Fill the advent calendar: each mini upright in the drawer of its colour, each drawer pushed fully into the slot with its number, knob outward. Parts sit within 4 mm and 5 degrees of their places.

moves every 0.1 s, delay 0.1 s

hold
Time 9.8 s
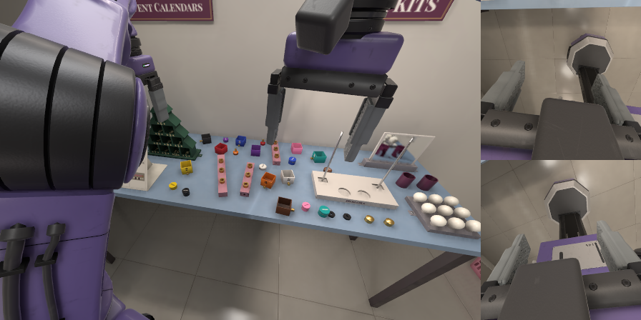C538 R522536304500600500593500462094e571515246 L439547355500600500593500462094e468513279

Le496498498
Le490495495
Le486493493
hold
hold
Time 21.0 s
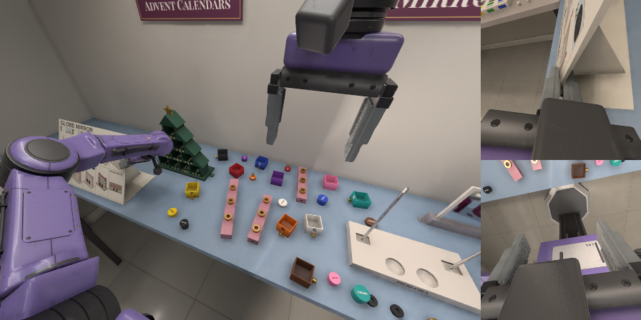C538 R522536304500600500593500462094e571515246 L372617390414551501531550581007e403556315

L456499518e500516506
L460499516
L465499514
L472499512
L478499510
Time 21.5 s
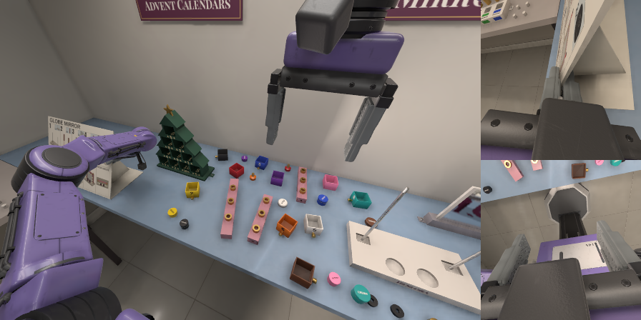C538 R522535304500600500593500462094e572515246 L354617397414551501531550581007e404562317

L485499507
L490499505
hold
hold
hold
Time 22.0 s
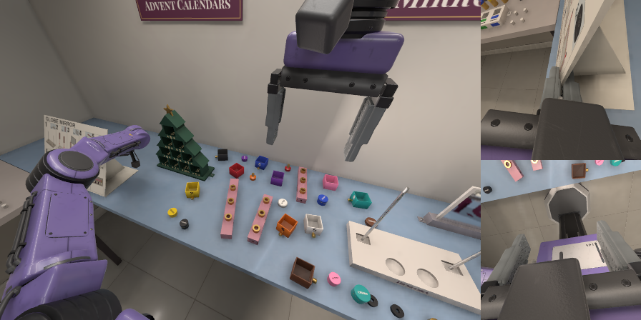C538 R522535304500600500593500462094e572515246 L349617399414551501531550581007e405564319

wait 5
L501499500500500500540
L501499500500500500540
L501499500500500500540
L500499500500500500517
hold
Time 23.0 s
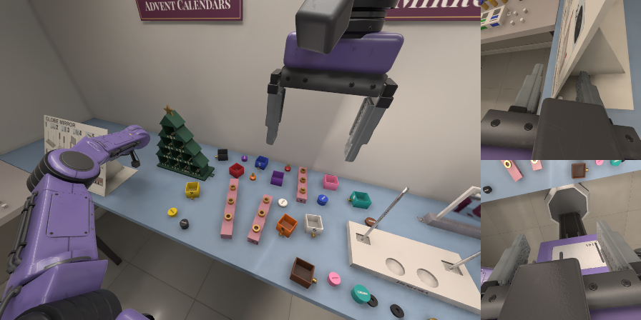C538 R522535304500600500593500462094e571515246 L349617400414551501531550581060e405564319

hold
L503498500
L509495499
L520491498
L534486496e499484495
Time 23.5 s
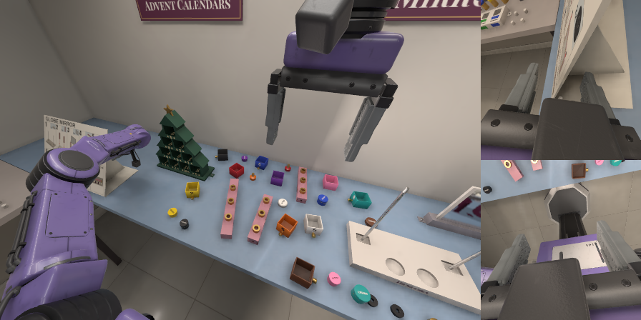C538 R522535304500600500593500462094e572515246 L351616399414551501531550581060e406562319

L547483492499501500500e498479492
L555483489498504501500e496477490
L561487485495510501500e493476486
L566491482491517501500e490477483
L570498478486524499500e486481481
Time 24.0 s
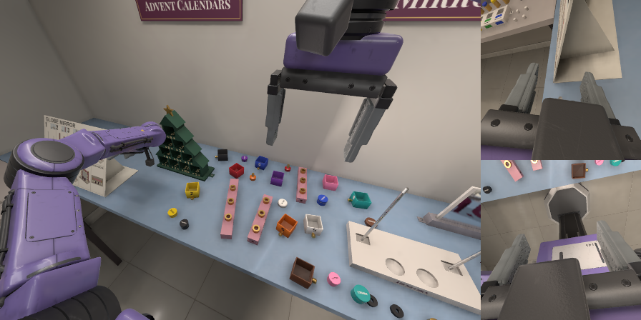C538 R522536304500600500593500462094e571515246 L374610395414551508538554575060e403553314

L573504474481529495500e484485480
L574511471477530490500e482492481
L572516468474529484500e482498483
L568522466473527478500e481505485
L564526464473524473500e479512486
